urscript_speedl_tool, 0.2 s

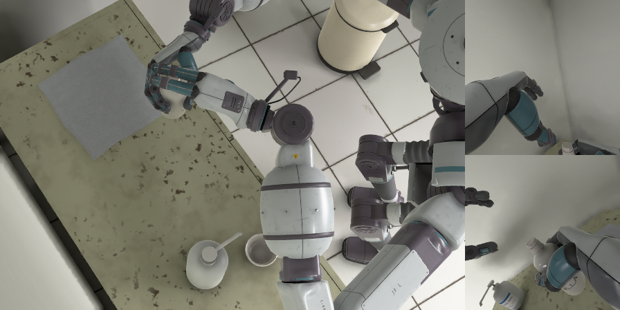R -12 1366 630, 16 31 -94, -99 0 -17, 28, tips 20 32 152, 30 80 153, 6 80 154. L -8 1199 607, -70 54 46, 66 74 14, 95, tips 22 0 153, 30 -116 155, 6 -116 154. Camera 1565, 8 93 35, 100 -9 0

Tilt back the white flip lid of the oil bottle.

speedl(in_tool([0.101, 0.027, -0.080, -0.45, 0.02, 0.12]), a=5) # right
rq_move(229) # right
set_thumb([0.000, 0.000, 0.000]) # right
set_index([0.000, 0.000, 0.000]) # right
set_middle([0.000, 0.000, 0.000]) # right
speedl(in_tool([0.055, 0.036, 0.061, 0.10, -0.18, -0.14]), a=5) # left
rq_move(51) # left
set_thumb([0.000, 0.000, 0.000]) # left
set_index([0.000, 0.000, 0.000]) # left
set_middle([0.000, 0.000, 0.000]) # left
